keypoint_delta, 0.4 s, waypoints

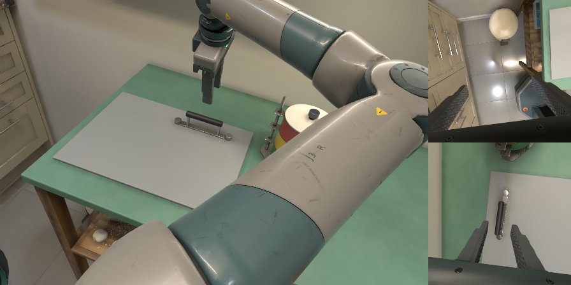R 48 407 622, 7 96 28, -31 29 -90, 45. L -527 255 709, 0 100 0, 95 0 -32, 128. Base. Camera 584, 9 68 73, 99 -13 0

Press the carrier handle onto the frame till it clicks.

R486584526505496504507499504 L501500500499500500499500500 B500500500
